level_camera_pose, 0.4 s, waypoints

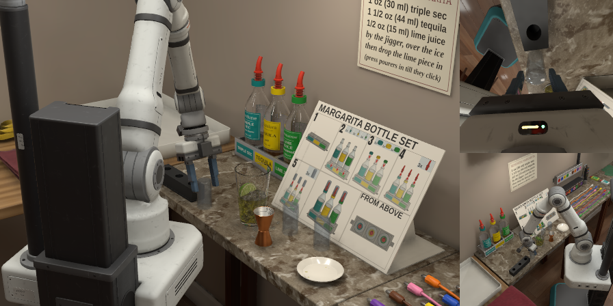R -67 800 1721, 17 95 -25, 83 0 56, 52. Base. Camera 865, 0 38 92, 100 0 0
R483700680517595475583500556052 B500500500

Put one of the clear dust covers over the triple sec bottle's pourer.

R483700680516595475583501556045
